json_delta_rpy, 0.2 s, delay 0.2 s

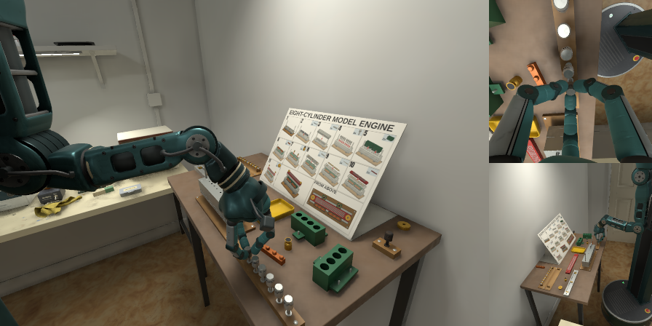R 221 -258 56, 0 0 -100, -29 96 0, 11, tips 0 -13 152, 12 7 152, -12 7 152. Base. Camera -116 -415 395, 85 38 -37, 38 -92 -7

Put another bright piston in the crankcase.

{"arm": {"position": {"x": 18.4, "y": 11.9, "z": 38.4}, "rotation": {"roll": 0.4, "pitch": -0.1, "yaw": 0.5}, "grip": 0.00}}
